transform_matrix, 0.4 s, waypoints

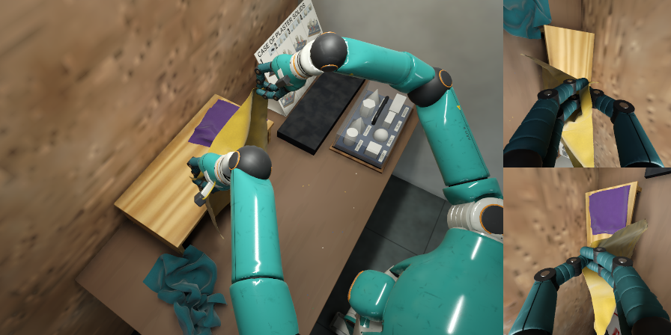R 620 -252 481, 67 2 -75, -75 -2 -67, 0, tips 0 -4 142, 12 -2 144, -12 6 147. L 614 28 445, 66 0 -75, 75 1 66, 0, tips 0 -1 143, 12 -6 147, -12 -2 147. Base. Camera 278 268 1121, 31 -41 -86, -83 -55 -4
right matrix: 0.028 -0.745 0.666 0.620 -1.000 -0.022 0.017 -0.252 0.002 -0.666 -0.746 0.481; gripper: 0.000; thumb: 0.000 -0.004 0.142; index: 0.012 -0.002 0.144; middle: -0.012 0.006 0.147
left matrix: -0.004 0.753 0.658 0.614 1.000 0.007 -0.003 0.028 -0.007 0.658 -0.753 0.445; gripper: 0.000; thumb: 0.000 -0.001 0.143; index: 0.012 -0.006 0.147; middle: -0.012 -0.002 0.147
base: 0.000 0.000 0.000

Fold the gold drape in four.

right matrix: 0.028 -0.733 0.679 0.626 -1.000 -0.022 0.017 -0.253 0.002 -0.679 -0.734 0.481; thumb: 0.000 0.014 0.131; index: 0.012 -0.015 0.136; middle: -0.012 -0.013 0.136
left matrix: -0.009 0.741 0.671 0.620 1.000 0.015 -0.002 0.027 -0.012 0.671 -0.741 0.444; thumb: 0.000 -0.020 0.131; index: 0.012 0.016 0.136; middle: -0.012 0.018 0.136
